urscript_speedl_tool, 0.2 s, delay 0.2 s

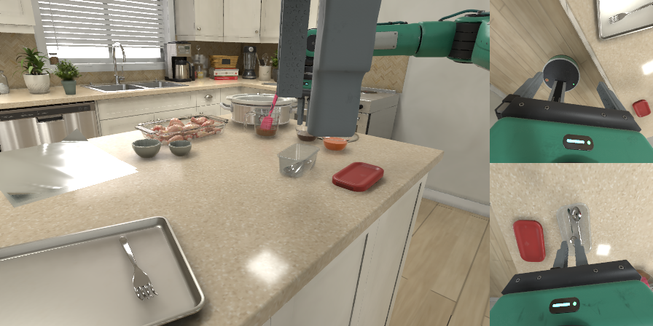R 176 194 864, -1 100 0, -86 -1 51, 14. L 39 26 199, 0 100 0, -2 0 100, 110. Camera 351, 1 35 94, 100 -3 0

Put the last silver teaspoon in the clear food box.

speedl(in_tool([0.002, -0.002, 0.001, 0.01, 0.01, 0.00]), a=5) # right
rq_move(130) # right
speedl(in_tool([0.000, 0.000, 0.000, 0.00, 0.00, 0.00]), a=5) # left
rq_move(0) # left
